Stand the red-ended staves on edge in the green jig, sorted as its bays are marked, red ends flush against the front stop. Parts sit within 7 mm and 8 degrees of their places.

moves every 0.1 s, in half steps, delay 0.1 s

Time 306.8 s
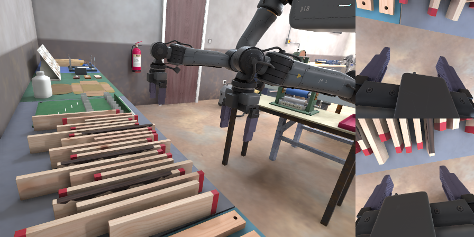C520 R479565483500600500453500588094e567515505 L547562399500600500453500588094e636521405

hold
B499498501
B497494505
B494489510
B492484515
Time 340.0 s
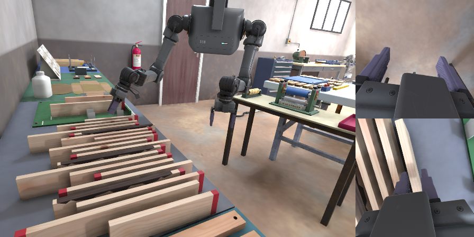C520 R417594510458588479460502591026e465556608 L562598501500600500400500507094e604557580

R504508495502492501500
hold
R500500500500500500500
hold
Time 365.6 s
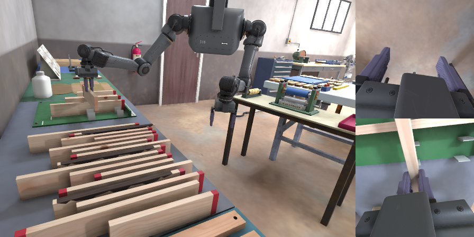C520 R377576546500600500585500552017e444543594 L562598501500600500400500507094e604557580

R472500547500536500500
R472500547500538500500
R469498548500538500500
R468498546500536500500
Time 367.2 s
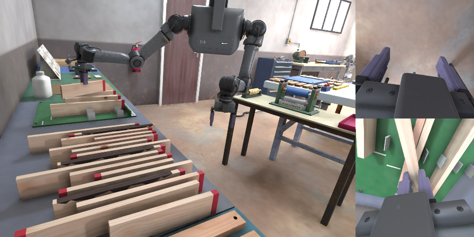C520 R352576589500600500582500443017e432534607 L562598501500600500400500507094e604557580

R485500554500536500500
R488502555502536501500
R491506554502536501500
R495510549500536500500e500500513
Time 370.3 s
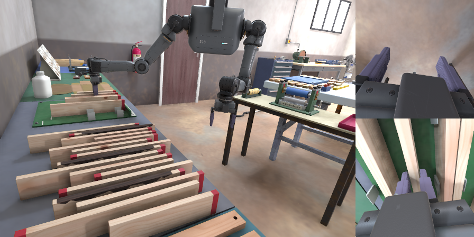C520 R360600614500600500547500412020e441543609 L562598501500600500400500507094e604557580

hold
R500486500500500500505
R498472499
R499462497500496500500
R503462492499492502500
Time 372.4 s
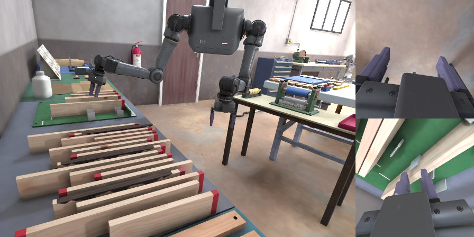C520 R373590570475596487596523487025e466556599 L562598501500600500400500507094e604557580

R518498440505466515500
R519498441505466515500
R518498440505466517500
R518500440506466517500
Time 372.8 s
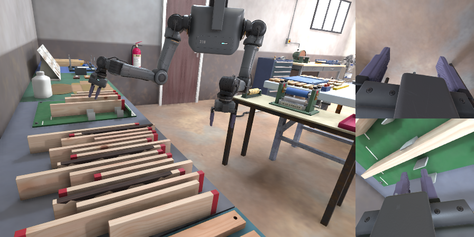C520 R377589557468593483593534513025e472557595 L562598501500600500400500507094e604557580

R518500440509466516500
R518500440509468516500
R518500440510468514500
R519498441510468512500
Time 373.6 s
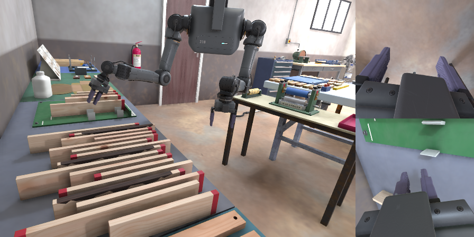C520 R384589530458588479565545561025e476557593 L562598501500600500400500507094e604557580

R517500442514468507500
R518500440514468507500
R520500439514468507500e477492492
R518498440514468507500
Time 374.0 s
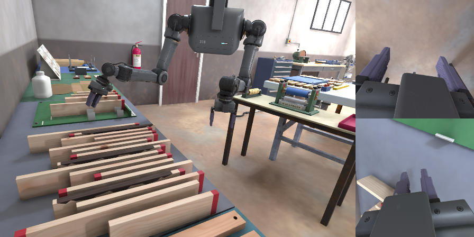C520 R388589517458588479545541580025e471556591 L562598501500600500400500507094e604557580

R517500442514468507500
R518500440514468507500
R518500439514468507500
R518500440514468507500
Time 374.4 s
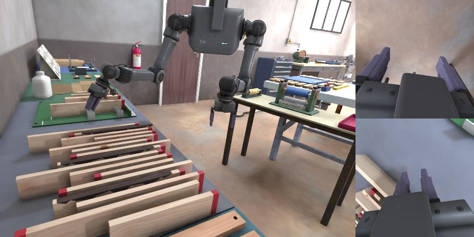C520 R392589504458588479521532592025e466553587 L562598501500600500400500507094e604557580

R518500440514468507500
R518500440514468507500
R519502441514468507500
R518502440514468507500
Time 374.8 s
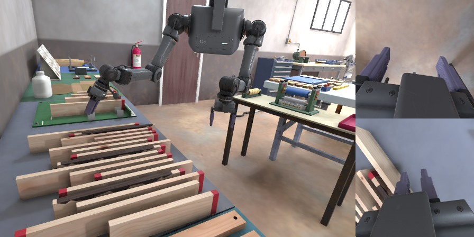C520 R396589490458588479496522598025e462549580 L562598501500600500400500507094e604557580

R518506440514468507500
R518512440514466507500
R517520447514468507500
R515524452512470507500
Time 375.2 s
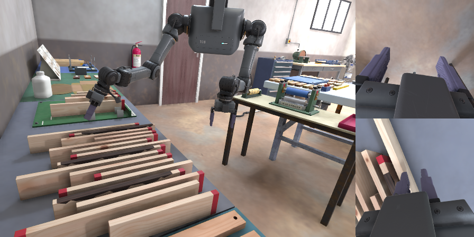C520 R400591477458588478471509595025e461543571 L562598501500600500400500507094e604557580

R511520466511476506500
R506514479507484505500
R503508492502492501500
R501502498
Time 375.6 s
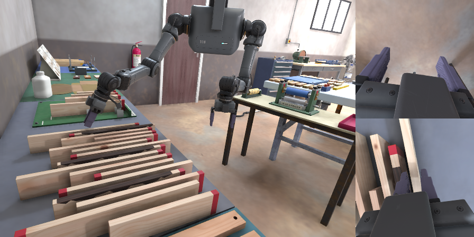C520 R402595469458588478454500589025e460539564 L562598501500600500400500507094e604557580

hold
hold
R502508501
R502516501
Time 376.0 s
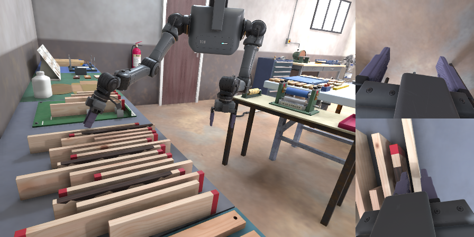C520 R403596469459588478453500588025e460539564 L562598501500600500400500507094e604557580

R500520500
R501518498
R500514500
R500508500
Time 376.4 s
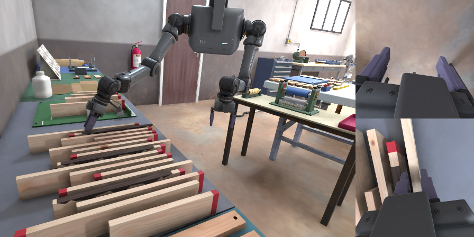C520 R403600469459588478453500588025e461538563 L562598501500600500400500507094e604557580

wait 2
R500500500
hold
R500500500502500501475
hold
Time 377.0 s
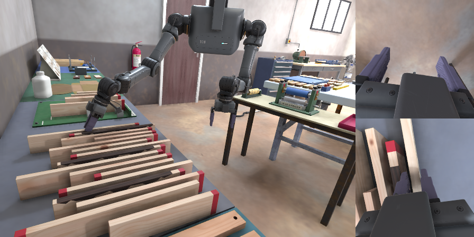C520 R403600469459588478453500588025e461538563 L562598501500600500400500507094e604557580

hold
hold
hold
hold
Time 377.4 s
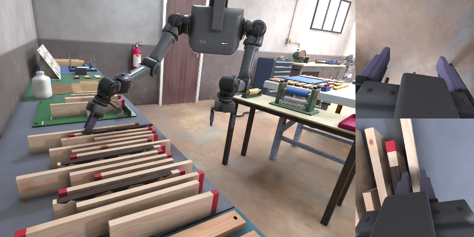C520 R403601469458588478453500588018e461538563 L562598501500600500400500507094e604557580

hold
hold
R500488500
R499470504
R493446514
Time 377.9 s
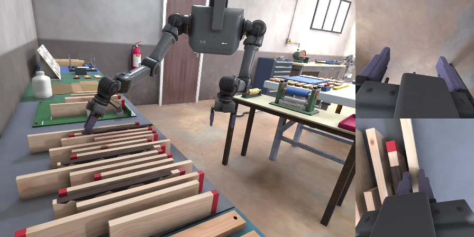C520 R403599469459588478453500588017e461538563 L562598501500600500400500507094e604557580

R485430529
R478424543
R473426556
R468436569
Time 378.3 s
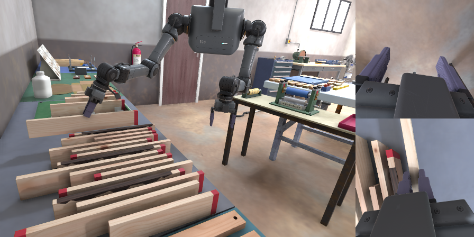C520 R399584477459588478453500588017e458541570 L562598501500600500400500507094e604557580

R465452579
R463472584
R462486586
R462496586
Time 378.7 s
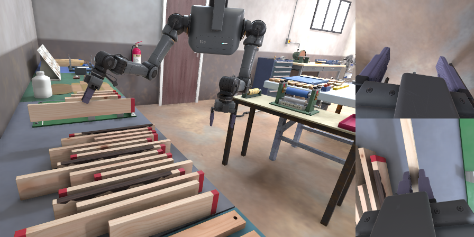C520 R392575494459588478453500588017e456547582 L562598501500600500400500507094e604557580

R461500584
R461500584
R463498584
R463498584
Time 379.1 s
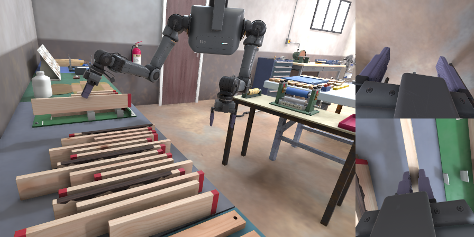C520 R383574513459588478453500588017e459551592 L562598501500600500400500507094e604557580

R463500584
R461502584
R462504582
R466506575
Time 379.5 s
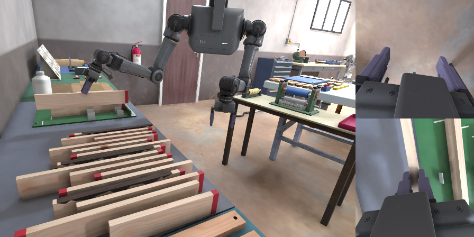C520 R375575532459588478453500588017e464555597 L562598501500600500400500507094e604557580

R471508566
R478508547
R488504527
R493500512
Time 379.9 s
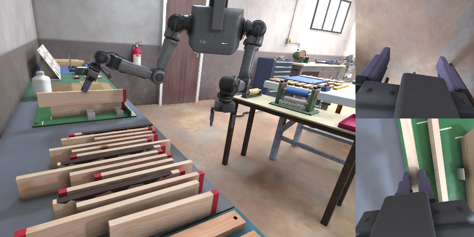C520 R369577544459588478453500588017e468556598 L562598501500600500400500507094e604557580

hold
hold
hold
R502516501
R502532501
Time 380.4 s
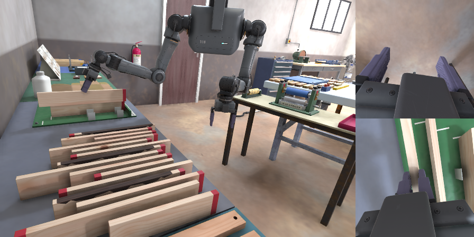C520 R369577545459588478453500588017e468556598 L562598501500600500400500507094e604557580

R504540501
R502540501
R501554503
R503564503e512504515
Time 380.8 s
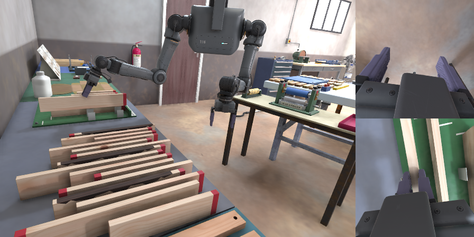C520 R369585545458588478453500588017e470557599 L562598501500600500400500507094e604557580

R507556505e510504514
R507538505e509504510
R506522502e507502505
R502512501e504502501
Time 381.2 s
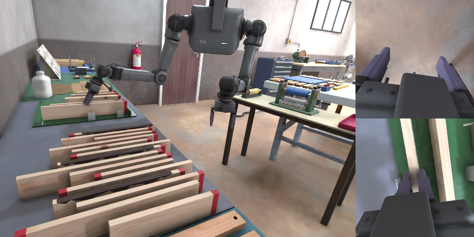C520 R370597546458588478453500588017e472558602 L562598501500600500400500507094e604557580

Re502500501
R500500500
hold
hold
R500500500500500500510
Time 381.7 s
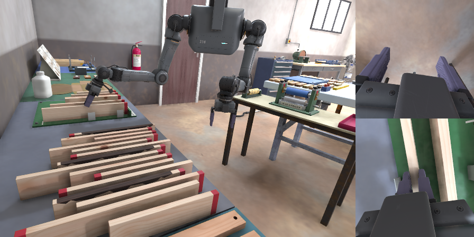C520 R371598546459588478453500588017e472558602 L562598501500600500400500507094e604557580

R500500500500500500503
hold
hold
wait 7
R500486500500500500505
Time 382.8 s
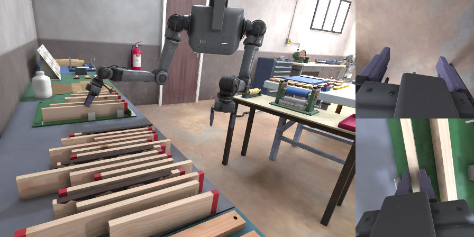C520 R371598546458588478453500588020e472558602 L562598501500600500400500507094e604557580

R501472498
R502462494
R509462488
R524476468
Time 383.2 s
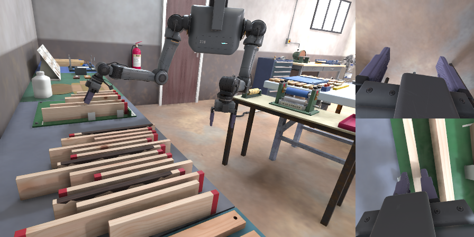C520 R371592546458588478453500588025e472558602 L562598501500600500400500507094e604557580

R540492449
R554500433
R560502422
R565500415
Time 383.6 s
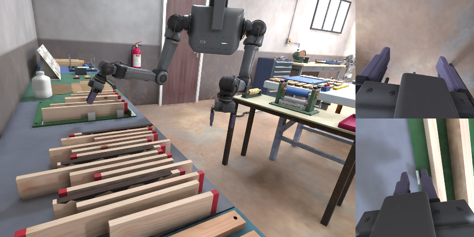C520 R381590533458588479453499588025e472558603 L562598501500600500400500507094e604557580

R565500415
R567502416
R567500416499500496500
R565500415504500489500
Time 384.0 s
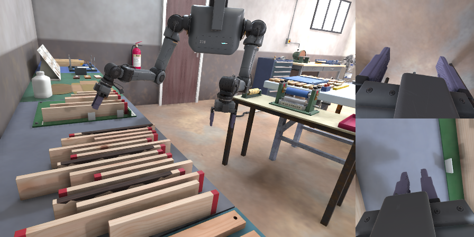C520 R396590515459589479453499588025e467556602 L562598501500600500400500507094e604557580

R566502413508498484500
R563500415510498478500
R565502415514500473500
R568508414515500471500
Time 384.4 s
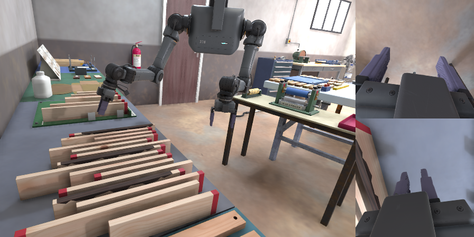C520 R410591496471595485453500588025e465552587 L562598501500600500400500507094e604557580

R565512415515500471500
R560522422515500471500
R553526432513500475500
R541522451509500482500
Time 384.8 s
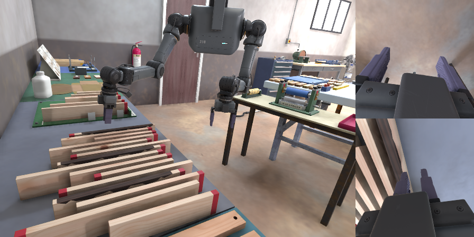C520 R424594478492600496453500588025e468541563 L562598501500600500400500507094e604557580

R527514472505500487500
R512508490
hold
hold
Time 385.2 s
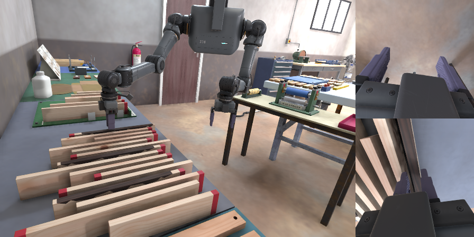C520 R429597472500600500453500588025e469532553 L562598501500600500400500507094e604557580

hold
hold
R498508499
R498518499
R500520500
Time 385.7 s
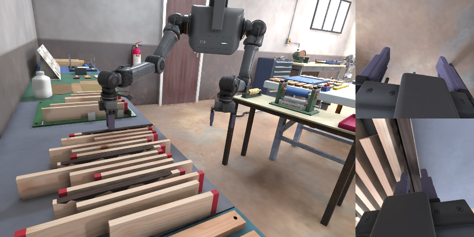C520 R429598472500600500453500588025e469533553 L562598501500600500400500507094e604557580

R499520502
R500514500500498500500
R500508500
hold
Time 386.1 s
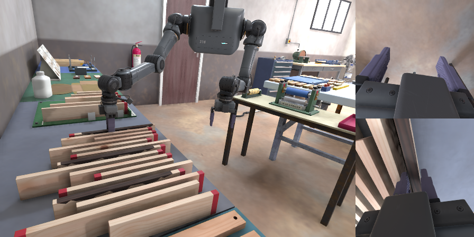C520 R428602472500600500453500588025e468532552 L562598501500600500400500507094e604557580

hold
hold
R500500500500500500475
hold
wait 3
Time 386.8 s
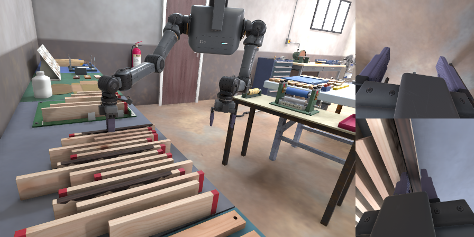C520 R428602472500600500452500588021e468532552 L562598501500600500400500507094e604557580

hold
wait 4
R492486497
R484468496
R474442501
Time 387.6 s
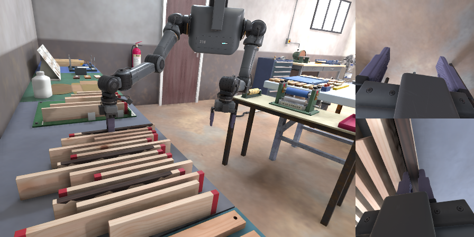C520 R428601472500600500452500588017e468531552 L562598501500600500400500507094e604557580

R469422514500502500500
R464416529500506500500
R457420542502512501500
R452438549502520501500
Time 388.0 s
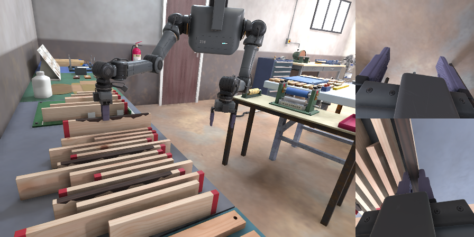C520 R421586475500600499454501589017e465533555 L562598501500600500400500507094e604557580

R451458552501528498500
R450480556501532498500
R446494555500536500500
R447498553500536500500
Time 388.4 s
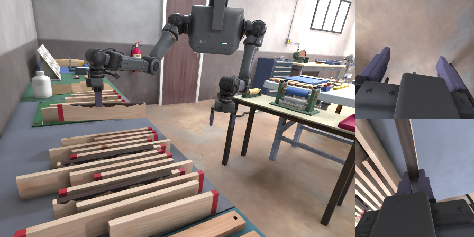C520 R411576487500600500473500596017e460535561 L562598501500600500400500507094e604557580

R446498555502536501500
R446500555502536501500
R444500554500536500500
R444500554500536500500
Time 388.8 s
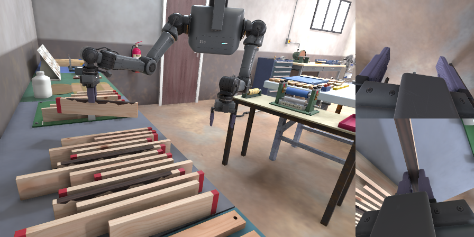C520 R399576499500600500500500600017e454537567 L562598501500600500400500507094e604557580

R445498552500536500500
R447500553500536500500
R446500555500536500500
R450500556502536501500
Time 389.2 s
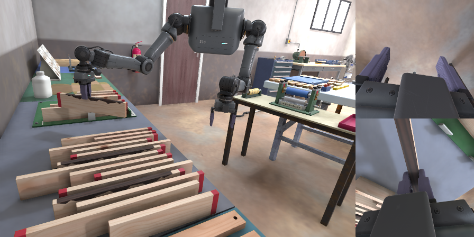C520 R387576511500600500528500596017e449537572 L562598501500600500400500507094e604557580

R453498557502534501500
R456498561500534500500
R456498561500536500500
R460500562500536500500
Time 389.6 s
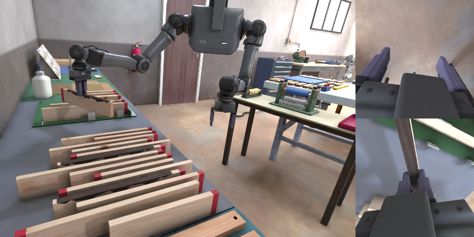C520 R376576524500600500553500585017e444536577 L562598501500600500400500507094e604557580

R462498563500536500500
R466500564500536500500
R468498565500536500500
R471500566502536501500
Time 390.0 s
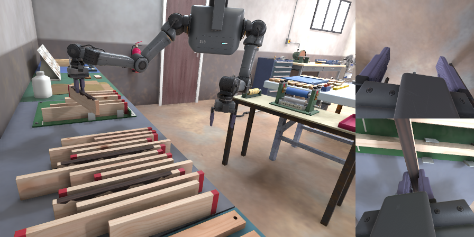C520 R367576538500600500575500567017e440536583 L562598501500600500400500507094e604557580

R473498569502536501500
R475498569500536500500
R475498569500536500500
R476500570500534500500
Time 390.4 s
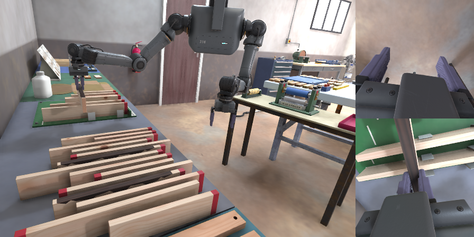C520 R361576553500600500590500543017e437536590 L562598501500600500400500507094e604557580

R479500573500534500500
R481500574500536500500
R480498572502536501500
R480498572502536501500
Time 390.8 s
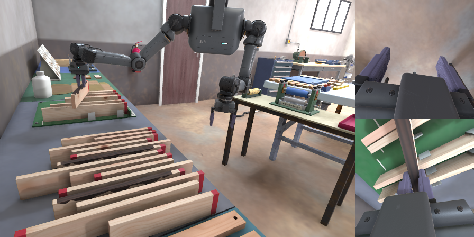C520 R357576569500600500598500517017e435536598 L562598501500600500400500507094e604557580

R480498572500536500500
R481500574500536500500
R481500574500536500500
R482500572500536500500
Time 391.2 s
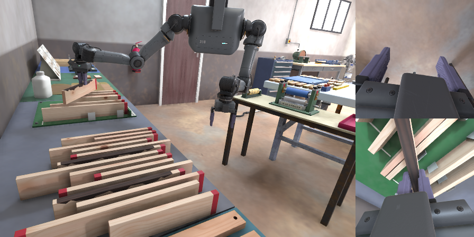C520 R352576585500600500599500489017e433534605 L562598501500600500400500507094e604557580

R481498574500536500500
R481498574500536500500
R482498572502534501500
R482498572502536501500
